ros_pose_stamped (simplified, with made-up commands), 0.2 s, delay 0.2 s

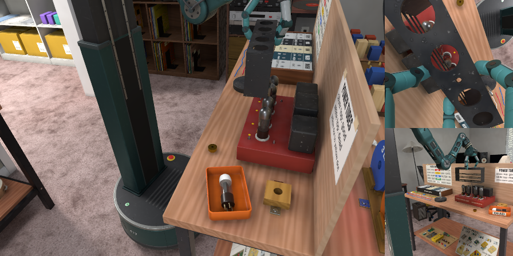R 505 -30 316, -3 -1 -100, -72 70 2, 66, tips 0 -37 150, 43 25 152, -32 19 151. Camera 712 -711 558, -45 65 -61, 85 53 -6
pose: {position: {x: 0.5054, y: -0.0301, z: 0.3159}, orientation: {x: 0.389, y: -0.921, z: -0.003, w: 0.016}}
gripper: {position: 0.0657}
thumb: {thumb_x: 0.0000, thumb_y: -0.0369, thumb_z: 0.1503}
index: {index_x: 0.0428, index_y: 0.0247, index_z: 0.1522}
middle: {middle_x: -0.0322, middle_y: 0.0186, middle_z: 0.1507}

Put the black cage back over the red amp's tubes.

pose: {position: {x: 0.5369, y: -0.0253, z: 0.2674}, orientation: {x: 0.364, y: -0.931, z: -0.003, w: 0.014}}
gripper: {position: 0.0508}
thumb: {thumb_x: 0.0010, thumb_y: -0.0169, thumb_z: 0.1433}
index: {index_x: 0.0004, index_y: -0.0001, index_z: 0.1335}
middle: {middle_x: 0.0009, middle_y: 0.0076, middle_z: 0.1367}
